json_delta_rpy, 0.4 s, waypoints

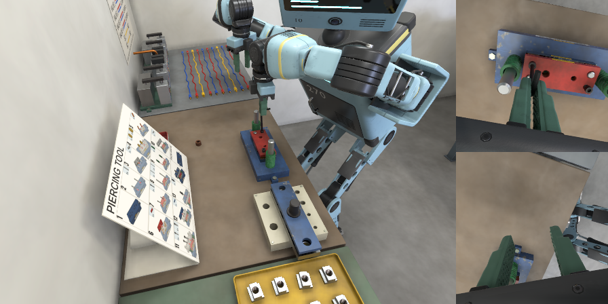R 315 -266 217, 1 0 -100, -99 -16 -1, 44. L 387 -39 156, 0 -1 -100, 41 91 -1, 5. Camera 885 596 681, -36 -66 -66, -85 53 -7

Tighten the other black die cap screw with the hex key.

{"right": {"position": {"x": 0.1, "y": 0.1, "z": 0.0}}, "left": {"position": {"x": -3.9, "y": 1.6, "z": 1.3}, "rotation": {"roll": -1.4, "pitch": -2.4, "yaw": 0.0}, "grip": 0.00}}
